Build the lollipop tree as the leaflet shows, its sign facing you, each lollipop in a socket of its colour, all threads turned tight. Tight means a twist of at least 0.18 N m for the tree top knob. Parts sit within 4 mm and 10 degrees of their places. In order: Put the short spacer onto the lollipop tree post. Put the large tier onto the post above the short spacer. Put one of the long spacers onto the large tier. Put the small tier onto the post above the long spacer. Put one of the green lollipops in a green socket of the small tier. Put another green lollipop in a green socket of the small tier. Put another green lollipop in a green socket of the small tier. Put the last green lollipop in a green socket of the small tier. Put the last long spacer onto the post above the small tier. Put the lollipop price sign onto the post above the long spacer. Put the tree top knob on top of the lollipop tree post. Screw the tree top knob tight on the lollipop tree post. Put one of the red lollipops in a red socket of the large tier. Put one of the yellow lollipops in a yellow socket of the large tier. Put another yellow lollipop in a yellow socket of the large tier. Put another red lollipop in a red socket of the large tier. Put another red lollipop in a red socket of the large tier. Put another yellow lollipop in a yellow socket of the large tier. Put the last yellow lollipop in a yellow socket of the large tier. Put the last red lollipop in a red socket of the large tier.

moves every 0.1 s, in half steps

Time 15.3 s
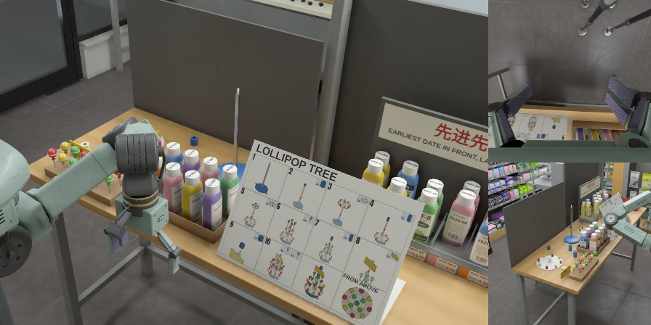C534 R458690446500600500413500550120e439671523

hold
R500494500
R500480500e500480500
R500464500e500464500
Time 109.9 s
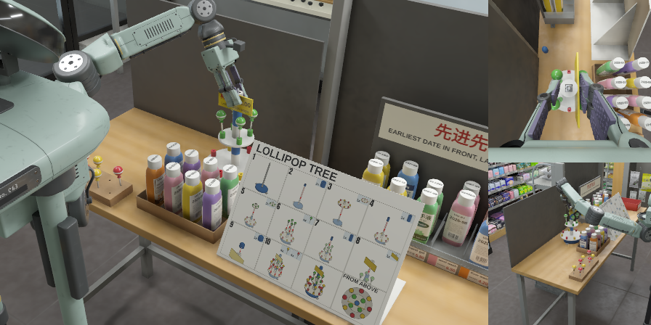C534 R503670584541586471444500417038e404646558

hold
hold
R496480501
R493458505500500500506
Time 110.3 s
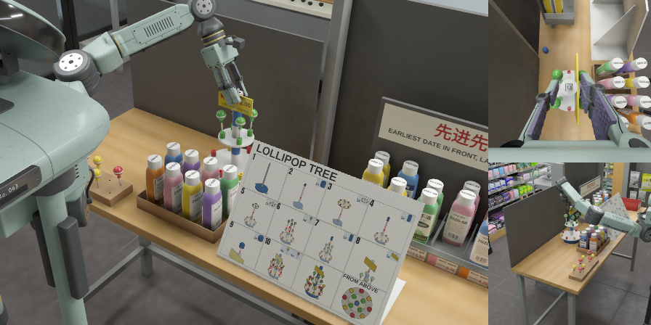C534 R502667585541586471444500417038e404645558

R494446502503504501500
R500444496503510501500
R515458479506516504500
R532474461511524506500
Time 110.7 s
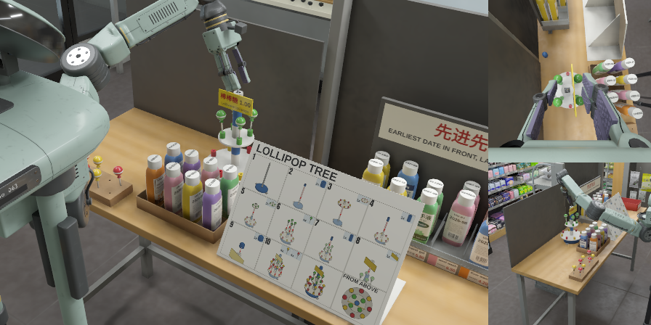C534 R504657582537588471436501423044e410640556

R547498446517528510500e550474486
R557520438520528513500e550478486
R567540441523530514500e559488487
R572554454525532514500
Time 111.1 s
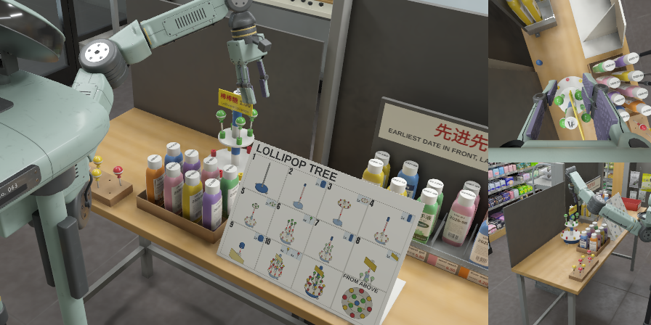C534 R517662570522595479420505440044e422636553

R576564474528536515500
R578570490528538515500
R576574506527538513500
R571578516526536511500
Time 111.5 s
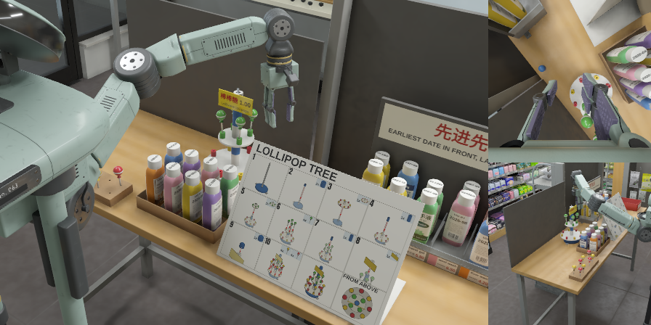C534 R533678568507600494406505466044e442639549

R567582522528534510500
R566582525527532508500
R564582526526532507500
R563584528528530506500
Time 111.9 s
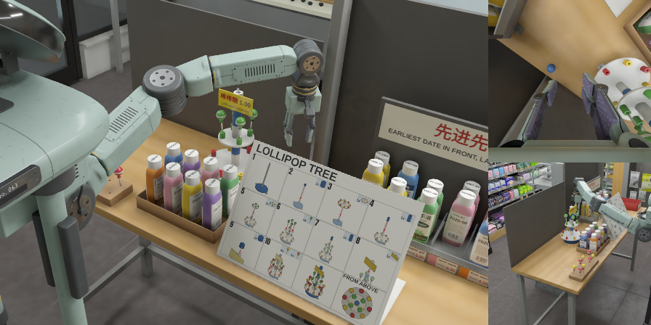C534 R548696573501599512400502491044e459648544

R561584529527530504500
R561584527527530502500
R554580526523526499500
R544572523521520498500
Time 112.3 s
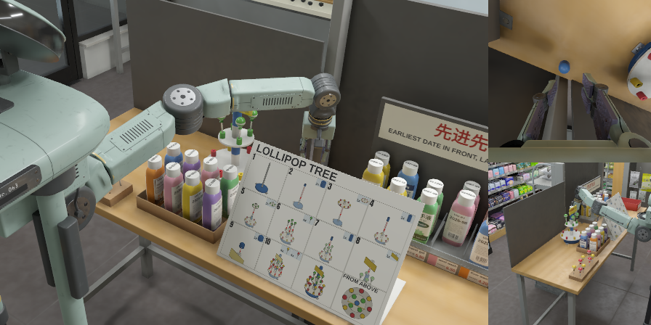C534 R560713579503596529401500512044e470657539

R526558516514512498500
R514546507
R504524505
hold
